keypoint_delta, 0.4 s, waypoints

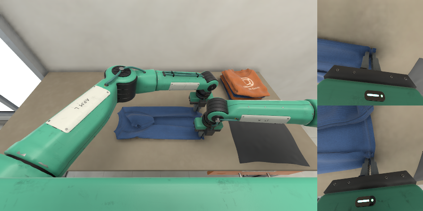R 214 590 278, 0 100 1, 100 0 0, 6. L 215 590 432, 0 100 0, 100 0 0, 8. Base. Head 0 52. Camera 1407, 0 79 61, 100 0 0

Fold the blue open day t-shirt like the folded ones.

R499502501493500497502501498 L497503500496500500505500500 B500500500 E501500
